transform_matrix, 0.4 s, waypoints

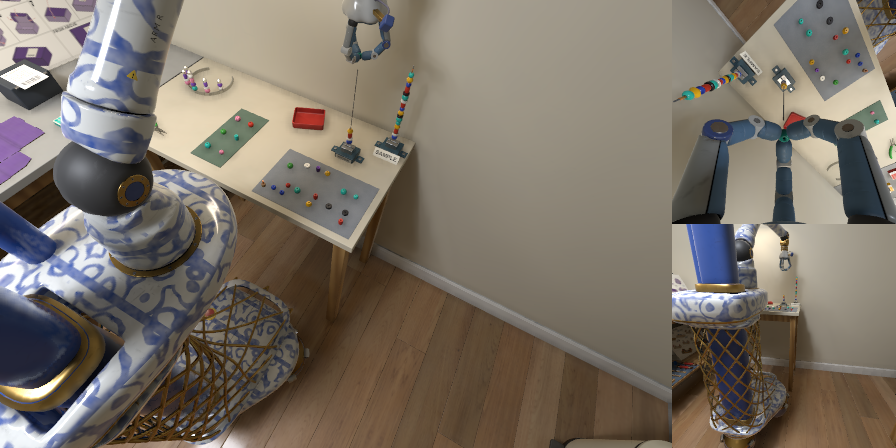R 592 -140 1079, 0 0 -100, -36 93 0, 8, tips 0 -12 131, 11 6 132, -10 6 132. Base. Camera -61 -405 1479, 50 21 -84, 47 -88 6
matrix: -0.933 -0.360 -0.001 0.592 -0.360 0.933 -0.003 -0.140 0.002 -0.003 -1.000 1.079; gripper: 0.008; thumb: 0.000 -0.012 0.131; index: 0.011 0.006 0.132; middle: -0.010 0.006 0.132
base: 0.000 0.000 0.000

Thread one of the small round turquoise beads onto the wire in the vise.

matrix: -0.933 -0.359 0.001 0.592 -0.359 0.933 -0.002 -0.140 0.000 -0.003 -1.000 1.067; gripper: 0.000; thumb: 0.000 -0.007 0.129; index: 0.004 0.002 0.127; middle: -0.004 0.002 0.127
